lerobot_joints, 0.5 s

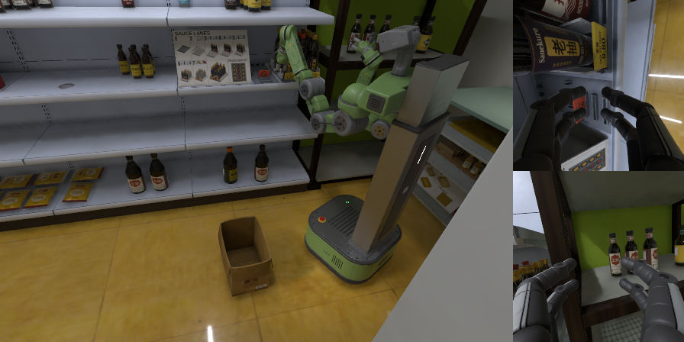R joints -8 8 74 108 101 106 -125, 450 -327 1155, 77 -61 17, -60 -79 -11, 64, tips 18 -40 146, 18 40 147, -18 41 146, -18 -40 147. L joints -9 64 60 13 60 -134 35, 700 52 992, 47 -25 -85, -73 43 -53, 22, tips 19 12 146, 18 -26 147, -18 -27 147, -18 11 147. Torso joints 374. Base. Camera -497 1189 1489, 61 -51 -60, -62 -78 3
{"right_j1.pos": -8.2, "right_j2.pos": 8.3, "right_j3.pos": 74.2, "right_j4.pos": 108.0, "right_j5.pos": 100.5, "right_j6.pos": 106.0, "right_j7.pos": -124.5, "right_grip.pos": 51, "right_thumb_x.pos": 18.4, "right_thumb_y.pos": -39.8, "right_thumb_z.pos": 146.4, "right_index_x.pos": 18.4, "right_index_y.pos": 40.3, "right_index_z.pos": 146.7, "right_middle_x.pos": -18.4, "right_middle_y.pos": 40.6, "right_middle_z.pos": 146.3, "right_ring_x.pos": -18.4, "right_ring_y.pos": -40.1, "right_ring_z.pos": 146.6, "left_j1.pos": -9.4, "left_j2.pos": 63.9, "left_j3.pos": 59.6, "left_j4.pos": 13.4, "left_j5.pos": 60.1, "left_j6.pos": -134.5, "left_j7.pos": 34.8, "left_grip.pos": 17, "left_thumb_x.pos": 18.5, "left_thumb_y.pos": 11.6, "left_thumb_z.pos": 146.4, "left_index_x.pos": 18.4, "left_index_y.pos": -26.2, "left_index_z.pos": 146.6, "left_middle_x.pos": -18.4, "left_middle_y.pos": -26.5, "left_middle_z.pos": 146.5, "left_ring_x.pos": -18.4, "left_ring_y.pos": 11.4, "left_ring_z.pos": 146.7, "t1.pos": 374.1, "forward.pos": 0.0, "left.pos": 0.0, "turn_left.pos": 0.0}

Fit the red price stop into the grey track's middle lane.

{"right_j1.pos": -8.3, "right_j2.pos": 8.3, "right_j3.pos": 74.4, "right_j4.pos": 108.0, "right_j5.pos": 100.4, "right_j6.pos": 106.1, "right_j7.pos": -124.6, "right_grip.pos": 51, "right_thumb_x.pos": 18.4, "right_thumb_y.pos": -39.9, "right_thumb_z.pos": 146.4, "right_index_x.pos": 18.4, "right_index_y.pos": 40.4, "right_index_z.pos": 146.8, "right_middle_x.pos": -18.4, "right_middle_y.pos": 40.3, "right_middle_z.pos": 146.2, "right_ring_x.pos": -18.4, "right_ring_y.pos": -39.8, "right_ring_z.pos": 146.6, "left_j1.pos": -5.4, "left_j2.pos": 82.0, "left_j3.pos": 29.7, "left_j4.pos": 15.9, "left_j5.pos": 50.1, "left_j6.pos": -115.6, "left_j7.pos": 22.0, "left_grip.pos": 17, "left_thumb_x.pos": 18.5, "left_thumb_y.pos": 12.5, "left_thumb_z.pos": 147.1, "left_index_x.pos": 18.4, "left_index_y.pos": -26.3, "left_index_z.pos": 146.5, "left_middle_x.pos": -18.4, "left_middle_y.pos": -26.8, "left_middle_z.pos": 146.9, "left_ring_x.pos": -18.4, "left_ring_y.pos": 11.1, "left_ring_z.pos": 146.1, "t1.pos": 374.1, "forward.pos": 0.0, "left.pos": 0.0, "turn_left.pos": 0.0}
